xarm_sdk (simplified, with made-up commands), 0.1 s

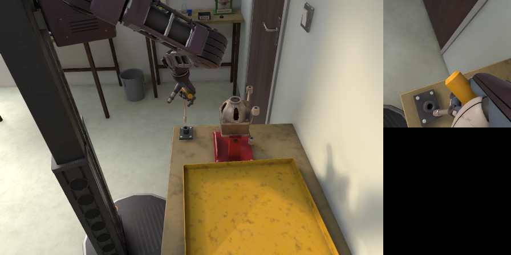R 316 53 170, -45 -5 -89, 88 16 -45, 54, tips 11 -11 103, 16 30 59, 4 81 105, -8 27 52, -15 25 53. Base. Camera 53 -822 767, 26 74 -62, 93 -36 -4
arm.set_servo_cartesian([316.0, 53.0, 169.9, -153.2, -1.9, 99.4])
arm.set_gripper_position(566)
arm.move_thumb(11.4, -10.5, 103.1)
arm.move_index(16.5, 30.4, 58.7)
arm.move_middle(3.5, 81.1, 105.2)
arm.move_ring(-8.1, 27.1, 52.0)
arm.move_little(-15.5, 24.5, 53.2)
base.move(0.0, 0.0, 0.0)

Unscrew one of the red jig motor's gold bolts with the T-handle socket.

arm.set_servo_cartesian([325.8, 51.5, 216.8, -153.0, -1.7, 87.4])
arm.set_gripper_position(564)
arm.move_thumb(11.5, -10.3, 102.7)
arm.move_index(16.5, 30.4, 58.6)
arm.move_middle(3.5, 81.4, 105.3)
arm.move_ring(-9.0, 29.4, 51.2)
arm.move_little(-13.6, 24.3, 51.4)
base.move(0.0, 0.2, 0.0)
